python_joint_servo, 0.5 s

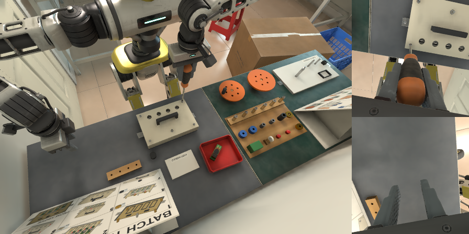R joints 86 97 -84 128 -89 91 -55, 291 -391 912, 0 0 -100, -100 8 0, 32. L joints 125 21 -100 121 121 -77 86, 280 26 1009, -1 0 -100, -13 -99 0, 29. Torso joints 358. Base. Camera 607 -212 1451, -40 26 -88, 48 88 5
right.servo_j([1.499, 1.695, -1.470, 2.228, -1.547, 1.590, -0.955])
right.gripper.move(0.032)
left.servo_j([2.189, 0.359, -1.746, 2.119, 2.111, -1.340, 1.509])
left.gripper.move(0.029)
torso.move(0.358)
base.move(0.000, 0.000, 0.000)

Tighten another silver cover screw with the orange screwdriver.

right.servo_j([1.497, 1.694, -1.473, 2.227, -1.550, 1.586, -0.955])
left.servo_j([2.291, 0.333, -1.861, 2.131, 2.166, -1.223, 2.173])
left.gripper.move(0.001)
torso.move(0.359)
